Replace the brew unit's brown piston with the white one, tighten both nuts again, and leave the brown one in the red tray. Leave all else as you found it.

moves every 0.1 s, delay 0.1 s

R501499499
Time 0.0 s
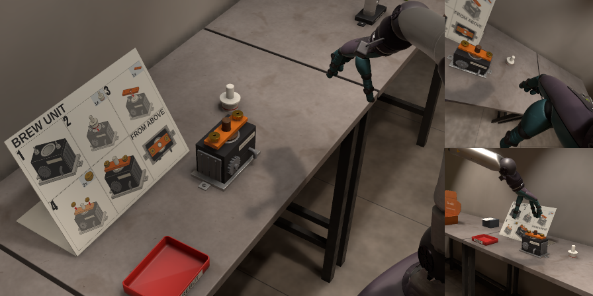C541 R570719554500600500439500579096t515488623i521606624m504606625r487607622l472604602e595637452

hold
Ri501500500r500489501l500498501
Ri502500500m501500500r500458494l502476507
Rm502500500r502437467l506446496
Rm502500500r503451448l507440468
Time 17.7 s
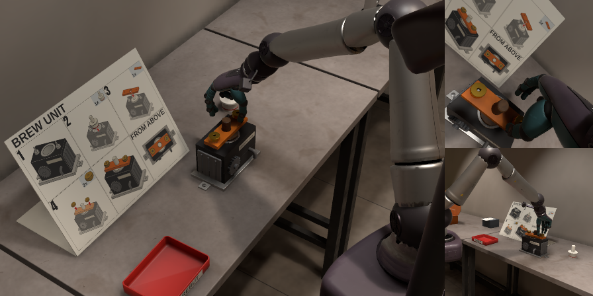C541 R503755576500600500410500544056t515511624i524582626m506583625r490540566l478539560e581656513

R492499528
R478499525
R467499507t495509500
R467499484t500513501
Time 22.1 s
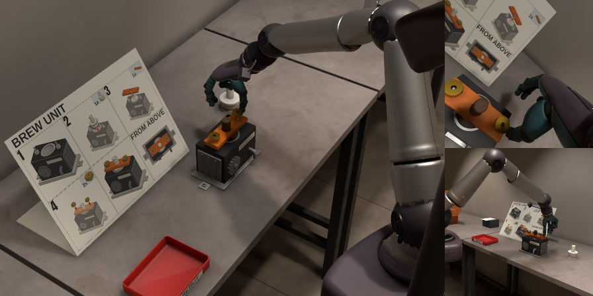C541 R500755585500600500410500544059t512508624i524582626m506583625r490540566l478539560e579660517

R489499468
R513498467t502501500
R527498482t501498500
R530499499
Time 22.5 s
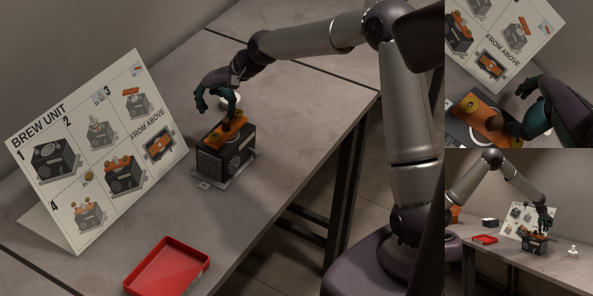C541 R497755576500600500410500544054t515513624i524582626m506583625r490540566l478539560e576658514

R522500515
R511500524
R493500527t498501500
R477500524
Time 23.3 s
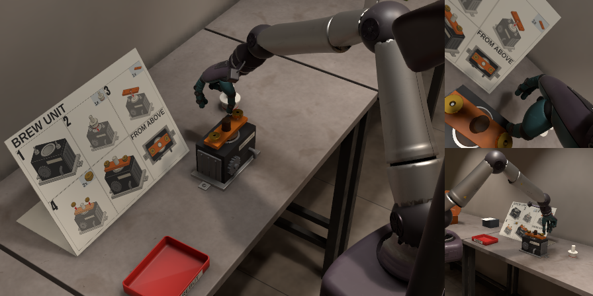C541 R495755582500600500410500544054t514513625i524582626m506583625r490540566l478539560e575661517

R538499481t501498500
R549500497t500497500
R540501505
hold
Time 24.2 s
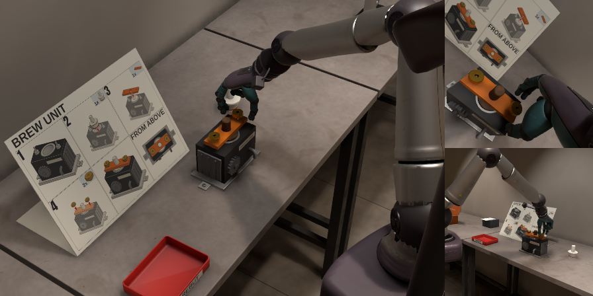C541 R509755577500600500410500544056t515511624i524582626m506583625r490540566l478539560e586656513

R501499499500499500500
Rt500512500i500488500m500488500
R501499499500500500500t500511500i500488500m500488500
Rt500510500i500494500m500495500
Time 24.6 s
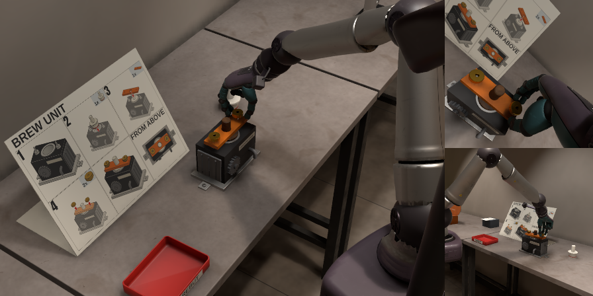C541 R509755577500600500410500544030t515524625i524569626m506569626r490540566l478539560e586656513

R501499499500500500500t500504500i500494500m500494500
Rt501503499i500496499m500498499
R501500500500500500500t501509497i499493498m500494498r500500498l501500498
Rt502516495i498491497m500493497r500500497l501500497
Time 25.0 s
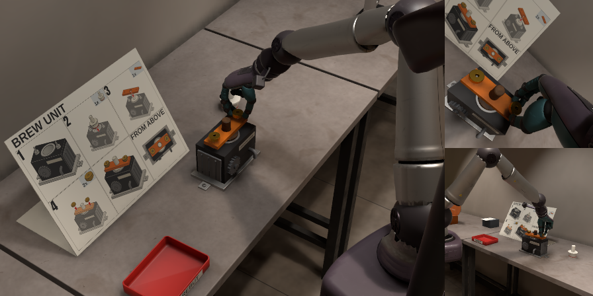C541 R509755577500600500410500544020t515528625i524564626m506564626r490540566l479539560e586656513

R501499499500500500500t502517495i498490497m500492497r500500497
R501499499t502517495i498489497m499492497r500500497l501500497
R501498499t501512497i499491498m499494498r500500497
R501490499500501500500r500500497l500500498
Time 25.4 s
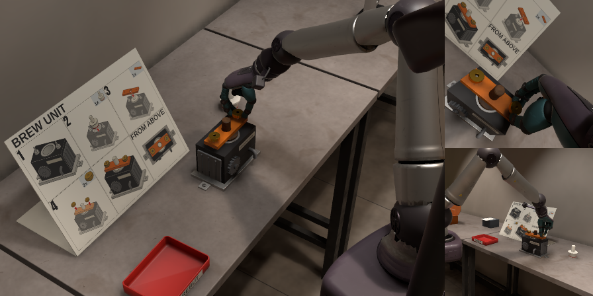C541 R509755577500600500410500544018t515530624i524564626m506562625r490540562l479539556e586656513

R500481498m500495498r500500497l500500498
R497471493500503500500l500500498
R491466485500506500500r500501497l500501498
R481470470500511500500
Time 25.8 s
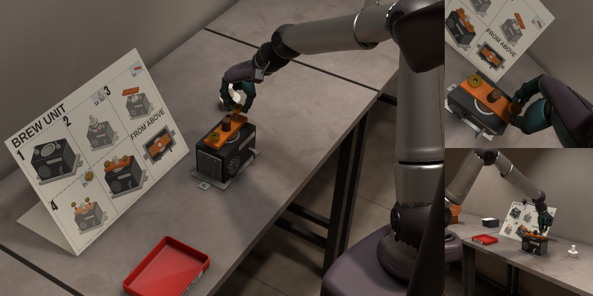C541 R509749576500600500411500546018t515529624i524563626m506562625r490540559l479539553e586654510

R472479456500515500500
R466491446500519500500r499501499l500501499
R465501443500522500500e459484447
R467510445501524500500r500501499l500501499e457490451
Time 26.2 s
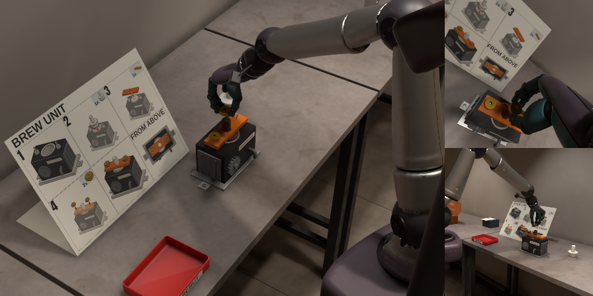C541 R500743562500600499420501560018t515529624i524563626m506562625r490542557l478541552e578646496

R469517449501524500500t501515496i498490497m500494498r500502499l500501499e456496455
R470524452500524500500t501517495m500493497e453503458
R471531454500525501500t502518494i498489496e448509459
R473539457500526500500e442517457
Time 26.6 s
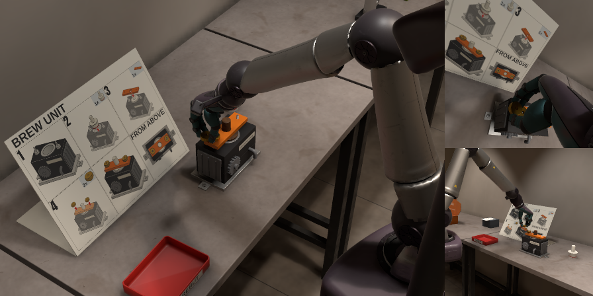C541 R489750546501600499439501580018t515529624i524563626m506562625r490543556l478542551e563644481

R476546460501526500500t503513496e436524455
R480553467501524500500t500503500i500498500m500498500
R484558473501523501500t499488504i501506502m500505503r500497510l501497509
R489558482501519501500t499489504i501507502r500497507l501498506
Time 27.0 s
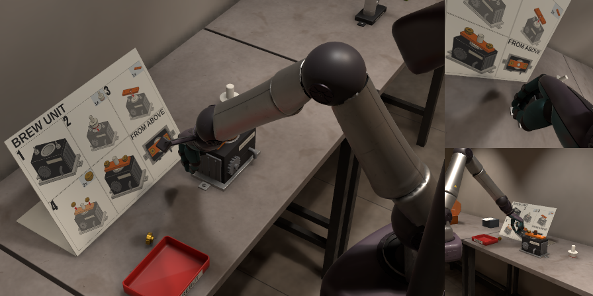C541 R481766533501600499464501593000t516543621i523554624m506555623r490543556l478542551e544651468

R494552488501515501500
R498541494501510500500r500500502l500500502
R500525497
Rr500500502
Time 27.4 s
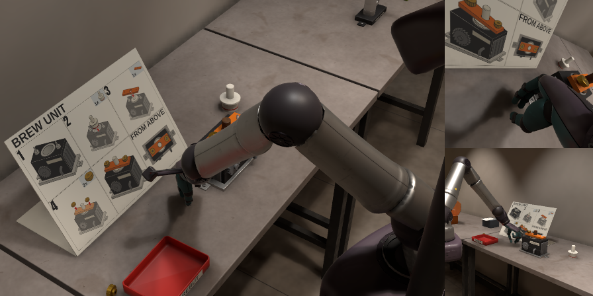C541 R479782529500600500480500598013t515533624i523561625m506560625r490540564l479539558e527664459

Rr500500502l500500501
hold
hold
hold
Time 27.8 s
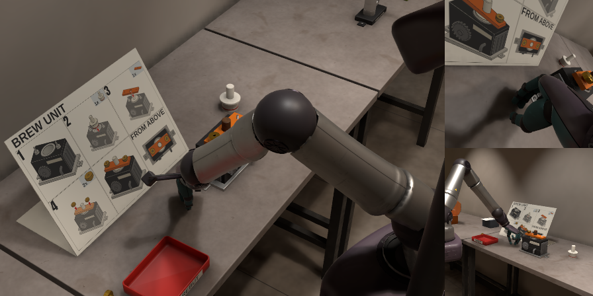C541 R479784529501600500481500598013t515532624i523561625m506560625r490540566l478539559e525666458

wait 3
Rt500499500i500503501m500500499
Rt500488502i500515503m499492492
Rt500474502i497527502m499482474
Rt500467500i494535498m500485460
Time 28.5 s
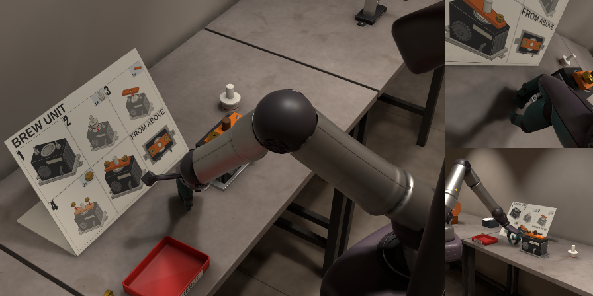C541 R479784529501600500481500598018t515529625i524567627m506558622r490540566l478539559e525666458

Rt500469497i495525497m501494462
Rt500480497i494517496
Rt500490498i497507498m501501492
Rt500496499i498503499m500500497
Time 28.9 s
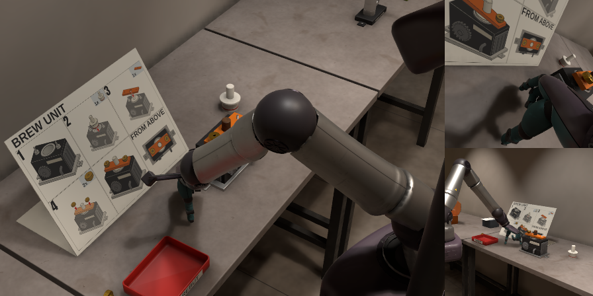C541 R479784529501600500481500598067t515491624i517603625m506543577r490540566l478539559e525666458

Rt500501500i499499500m500500499
R500494497500497500500t500511501i499489502
R497486492500491501500t500513501i500488501
R492480482500481501500t500512501i500486501
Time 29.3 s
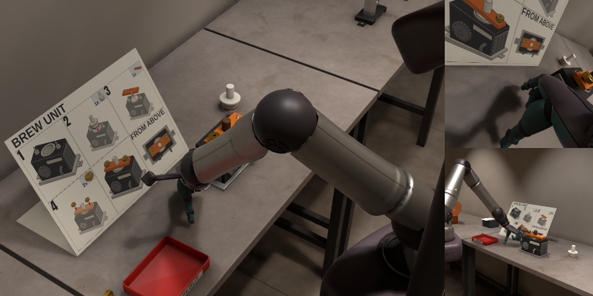C541 R479784529501600500480500598066t515491624i515601625m506543574r490540566l478539559e525666458

R486478471500472500500i500488500
R481481463500464500500i500488500
R479485460500460500500t500503498i500489500
R480489461500458500500t500508499i500494500
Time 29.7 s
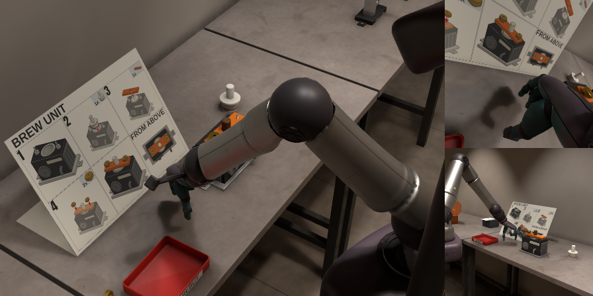C541 R474777521500600500455500589045t515504625i515584625m506543574r490540566l478539559e532659457

R481492463499458500500t500511500i500495500
R483493465499458500500t500511500i500496500
R484495467499459501500t500501500i500496500
R484495469499460501500t500502500i500499500
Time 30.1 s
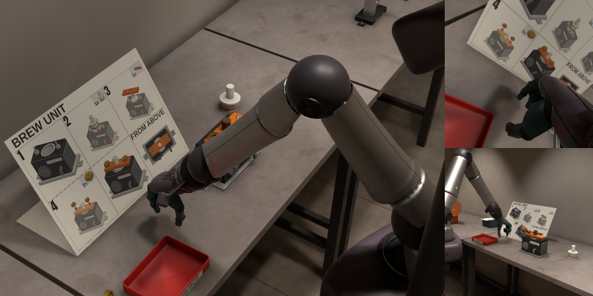C541 R468775509501600500419501559030t515514624i515576626m506543574r490540566l478539559e539654467

R484495471499462501500t500503500
R484494472499462501500e529520588
R484494471499461501500t500504499i500495499m500500499e528534592
R484494469499459501500t500502500i500499500m500500499e525550592
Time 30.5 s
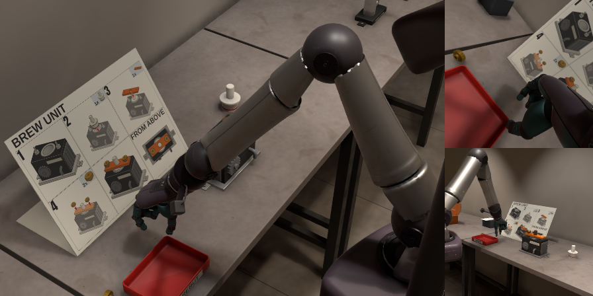C541 R462774499502600501402502518027t515517624i515575626m506543574r490540566l478539559e547656491

R483494469499459501500i500501500m500501500e519565589
R482493470499459502500m500500501e511575577
R482494469498459502500e500579560
R482496467498458501500
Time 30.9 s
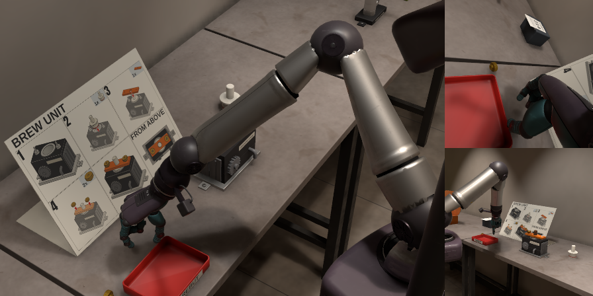C541 R457773488501600502404502471025t515519624i515574625m506544574r490540566l478539559e553673519

R481497465498458500500
R480498462499458500500
R478499458499458500500
R479500456499461501500
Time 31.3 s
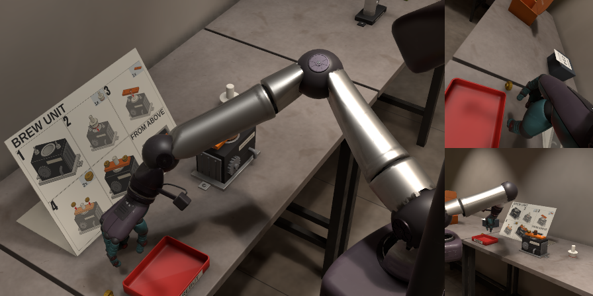C541 R450772477501600501428501431025t515519624i515575625m506543575r490540566l478539559e547696529

R481500461500468501500
R486500470500478501500
R492499482500488500500
hold
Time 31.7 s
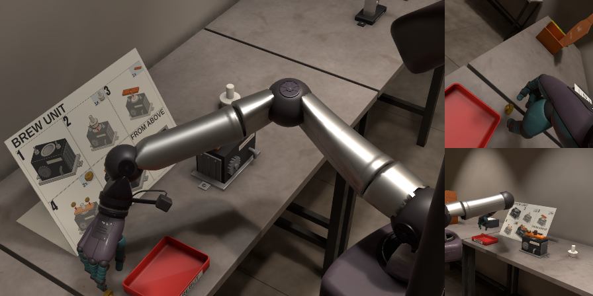C541 R443772464500600500459500409025t515519624i515575625m506543575r490540566l478539559e533707522

hold
hold
R500509500
R499519500500502500500e498515501
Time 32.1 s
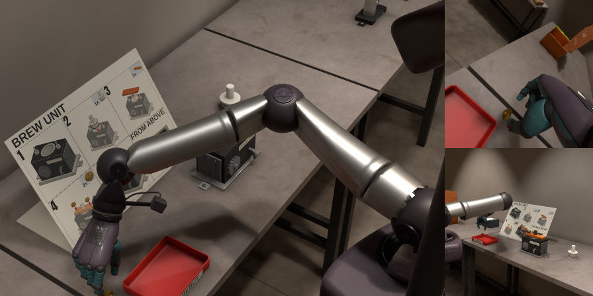C541 R442772462500600500463500407025t515519624i515575625m506543575r490540566l478539559e531708520

R499528501e497520501
R499529501e496520500
R500525501e497513499
R500518500500500501500e497511499
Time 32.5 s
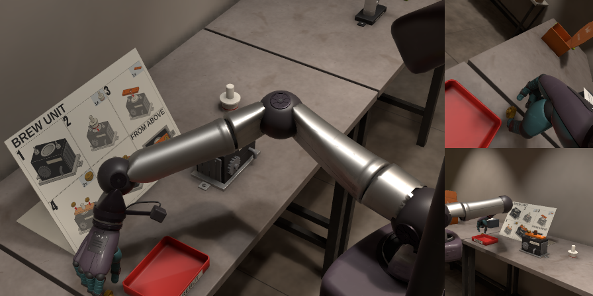C541 R441780463501600500462500408025t515519624i515575625m506543575r490540566l478539559e530713520

hold
hold
R501500500
hold
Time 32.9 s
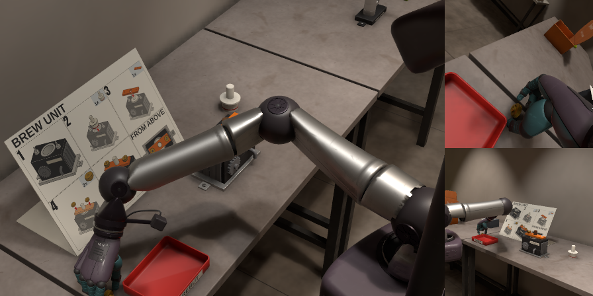C541 R441785463500600500462500408025t515519624i515575625m506543575r490540566l478539559e529716520

hold
hold
R502499500
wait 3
R501499500500499500500t500506500i500494500
Rt500512500i500488500
Rt500512500i500488500
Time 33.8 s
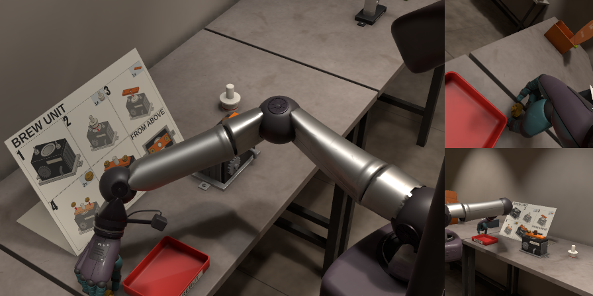C541 R441785463500600500462500407020t515523624i515571625m506543575r490540566l478539559e529716520

R502499500500500500500t500504499i500496499m500500499
Rt500508497i501492497m500500498r500500498l501500498
Rt501516495i502485495m500500497r500500497
Rt502519494i503483494m500500497r500500497l501500497
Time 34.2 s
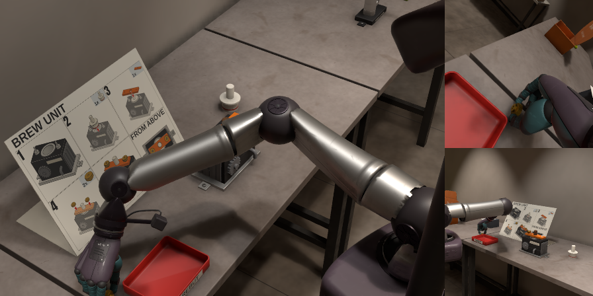C541 R441785463500600500463500407010t515529624i515564625m506544573r490540565l479539558e529716520

R501497500i503482494m500500497r500500497
R501489500t502519494m500500497r500500497l501500498
R501478500500502500500m500500497r500500497l500500498
R502461501500508500500m500500497r500500497l500500498
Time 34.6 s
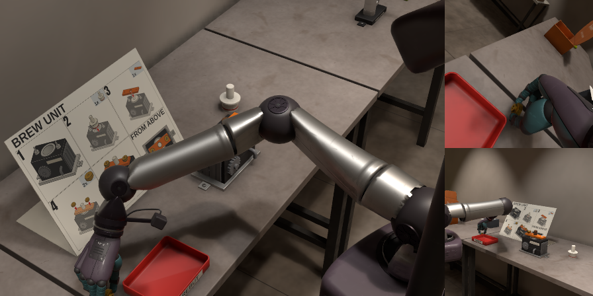C541 R441783463500600500462500407009t515530624i515564625m506544569r490540561l479539556e529716520

R503447504500516500500
R507440510500526500500m500500497r500501497l500501498
R511442518500534500500e535439508
R516453526500539500500m500500497l500501498e542437506
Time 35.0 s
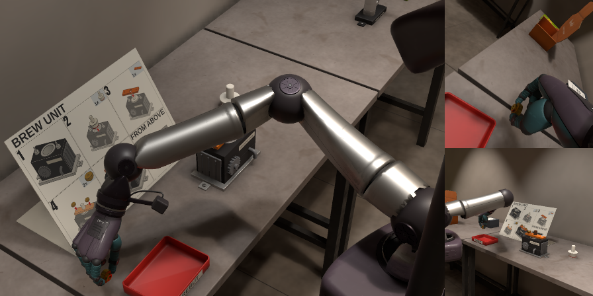C541 R442767465500600500445500417009t515530624i515564625m507544566r490541558l479540553e534704522

R519464533500541500500
R520477537500541500500m500501498r499501499l500501499
R521486539500541500500
R521495540500542500500
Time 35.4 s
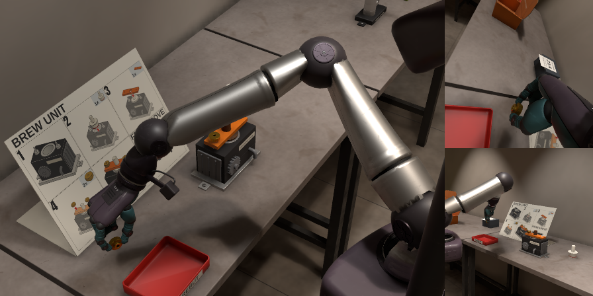C541 R447756475500600500414501450009t515530624i515564625m507544563r490542557l478541551e548682522

R521500539500542500500r500502499
R521504538500542501500
R521506538500542501500
R520509537500542501500e495461436
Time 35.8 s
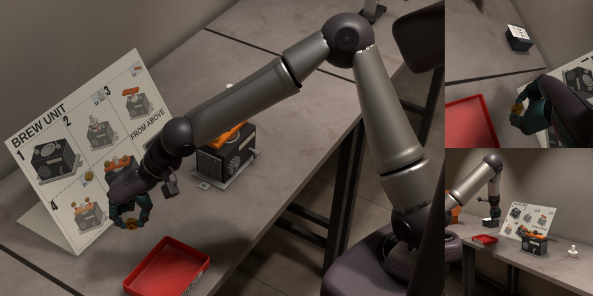C541 R454757488501600500400501495009t515530624i515564625m507545563r490543556l478541551e556662510

R520510537500542500500
R520513537500542500500
R519515537501542500500
R519518538501542500500
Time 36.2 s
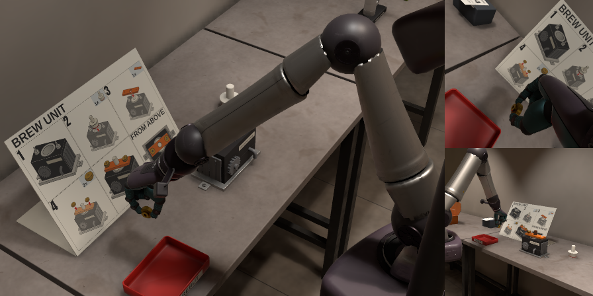C541 R460761500501600499409501541009t515530624i515564625m507545563r490543556l478541551e553651490

R520522538501542500500
R521527539501542500500e470512480
R521533539502541500500e467519489
R519538536502538500500
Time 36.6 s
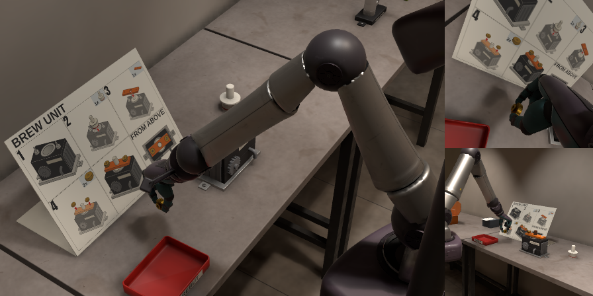C541 R466769513500600499438501578009t515530624i515564625m507545563r490543556l478541551e545652478

R516541530501532500500
R511537519501522500500
R507529510
R504517503
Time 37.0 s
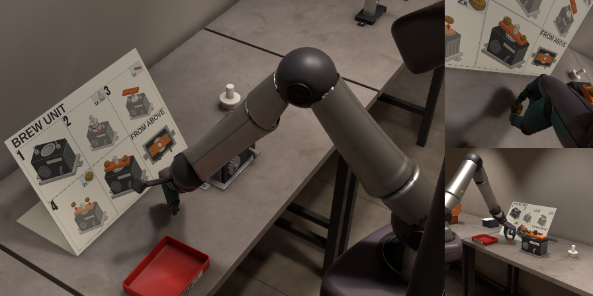C541 R471781522500600500468500595009t515530624i515564625m507545563r490543556l478541551e535659477

hold
hold
hold
hold
R501499500500501500500t501509498i501491498
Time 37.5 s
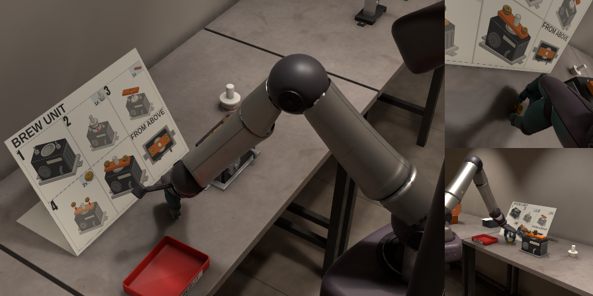C541 R471785523500600500470500595009t515530624i515564625m507545563r490543556l478541551e531662477

R501499501t499500500i500499500
R502500501500500500500t500498500i500502500
R502499501500499500500t500496500i500504500
R502499500t500492500i500508500m500500502r500499502l500499502
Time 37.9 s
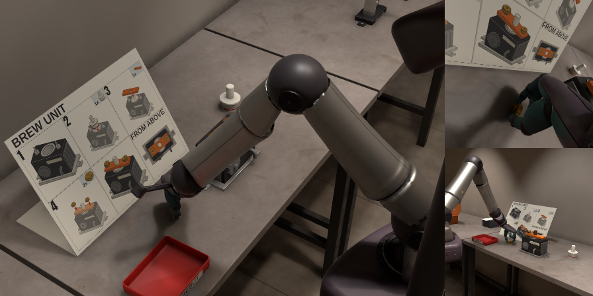C541 R471785523500600500470500595013t515527624i515566625m507545563r490543556l478541551e531662477

R501499500499500502500t500492500i500507500m500499506r500498505l500499504
R502499501497501509500m500500507r500499503l500499503
R504499502496501516500m500500506r500498506l501499505e499496484
R505499501495500519500m500500505r500499505e498497480
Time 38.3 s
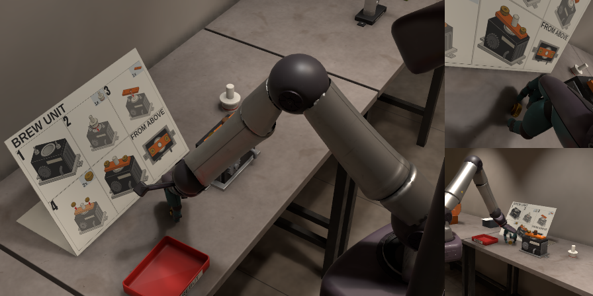C541 R471785523495600499470500595024t515520624i515574625m507544569r490542560l478540555e532662477

R506500500494500516500m500499504r500499505l501499504e499498487
R506502499494500513500r500500502l500500502e504498505
R507504499494500512500r500500501l500500501e516496537
R506503499495500512500r500500501e529498565
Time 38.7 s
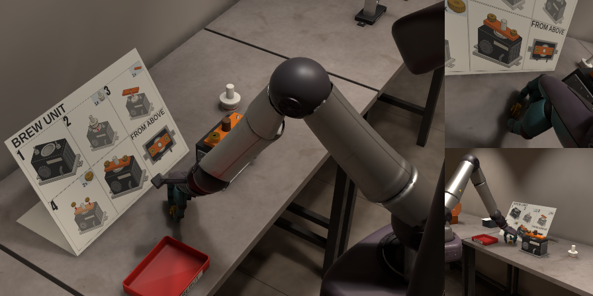C541 R471785523477597493470500595024t515519624i515574625m507543574r490540565l478539559e532661473

R504500500496500514500e540503582
R502498500496500515500e548512591
R501498500496500516500e552524593
R501498500495500517500e555535590
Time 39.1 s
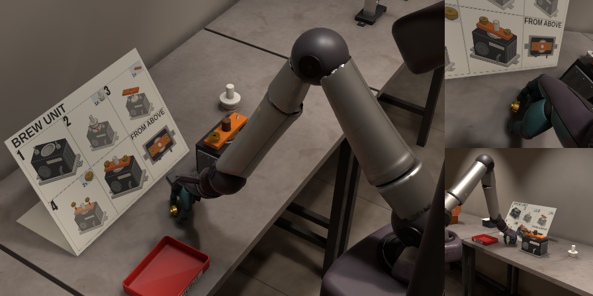C541 R473786523464593488470500595024t515519624i515574625m507543574r490540566l478539559e542661496

R501497501495500517500t500500501e556544582
R502498502495500518500e557552574
R503499502494500521500e563568572
R504500502493500523500e569583567
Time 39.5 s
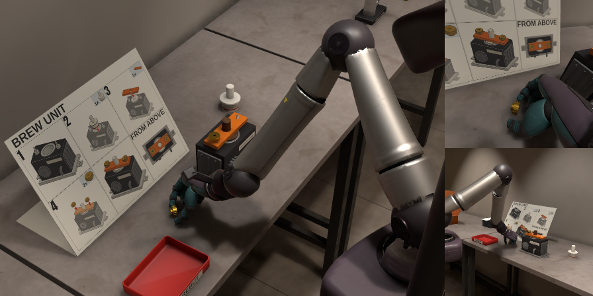C541 R472786523448584483470500595024t515519625i515574625m507543574r490540566l478539559e559673523

R503499502494500519500e557572549
hold
R501498500499500506500
hold
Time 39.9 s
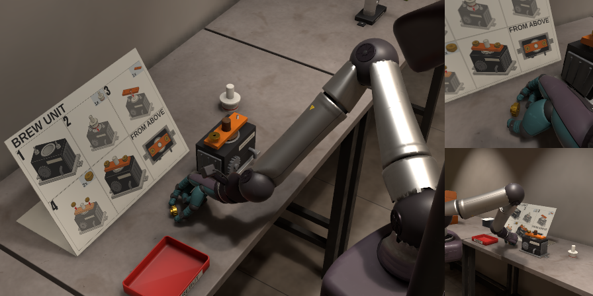C541 R472785524433572479470500595024t515519625i515574625m507543574r490540566l478539559e577695540

hold
hold
R500500500t500512499i500490500e502505502
R500501500500499500500t500513499i500489500e504507503
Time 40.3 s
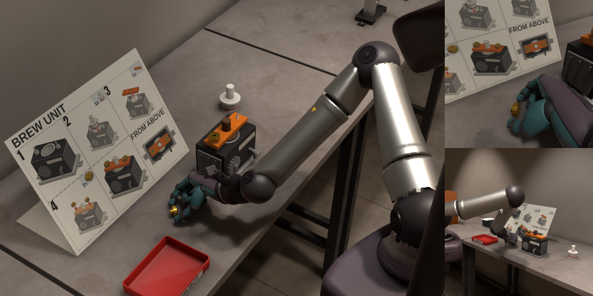C541 R472785523432570479470500595023t515520625i515573625m507543574r490540566l478539559e579697541

R500501500500500500500t500508499i500489500e505510504
Rt501504499i501497499r500500499e506511504
Rt501511497i502491497m500500498r500500497l501500498e506512504
Rt502518494i503484494m500500497e507510504
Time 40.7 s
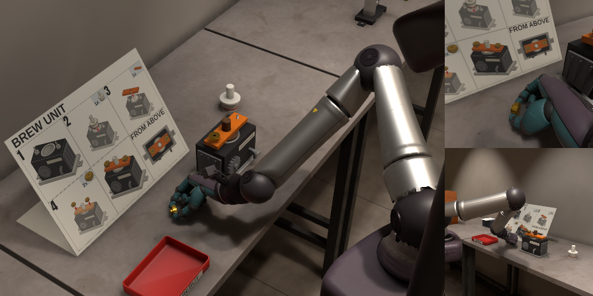C541 R472785524432571479470500595010t515529624i515565625m507543574r490540566l478539559e580700542

Rt501518494m500500497r500500497l501500497
R501498499t501519494i502482494m500500497r500500497e498497499
R501494499m500500497r500500497l501500498
R500490499501500498500m500500497r500500497l500500498
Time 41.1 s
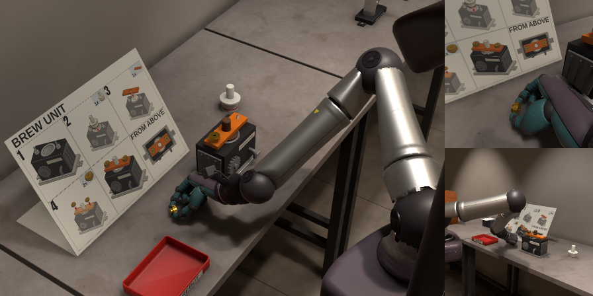C541 R472785524432571479470500595009t515530624i515565625m507543570r490540562l479539556e582702542

R500489499503500491500t502518494m500500497r500500497l500500498
R498489499505500483500
R497490498508500474500m500500497r500501498l500501498
R495491498510500468500
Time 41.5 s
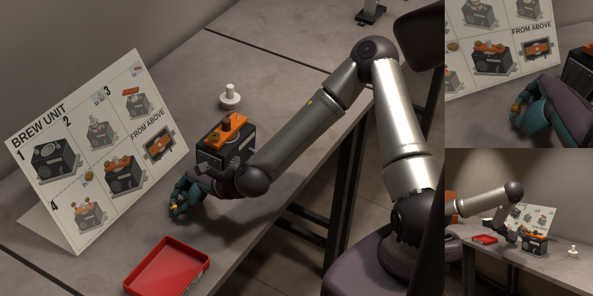C541 R472783524441579481470500595009t515530624i515564625m507543566r490540559l479539554e577692539

R493491497512500462500
R492492497513501459500m500501498r500501499l500501499e440466450
R491494496514500456500e440489459
R492497495514500454500e439509467
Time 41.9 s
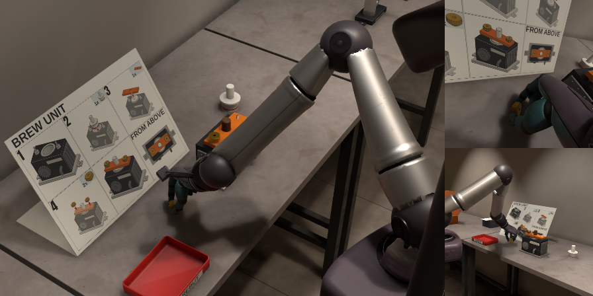C541 R471781524478597494471499596009t515530624i515565625m507544563r490541557l478541552e559674523

R493500494514500453500m500501500r499501499l500501499e436523469
R494503494513500453500e435534469
R495504494513500455500e437540467
R496505495512500459500e442544467
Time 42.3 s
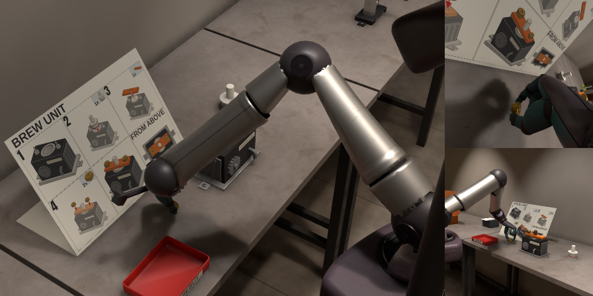C541 R470781523529595509470500595009t515530624i515565625m507545563r490542556l478542551e539678512

R497506496511500464500
R498508497510500470500
R499511498507500480500
R501513499
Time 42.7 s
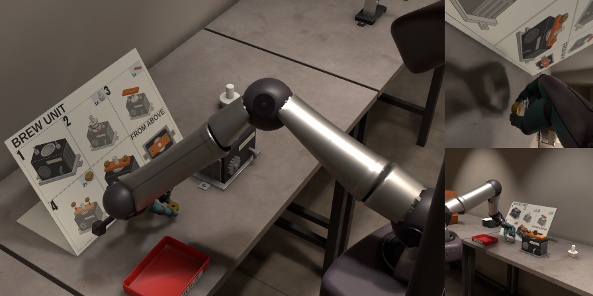C541 R470783523563575520470500595009t515530624i515565625m507545563r490542556l478542551e522692502

R501511500
R502507500
R501503500
hold
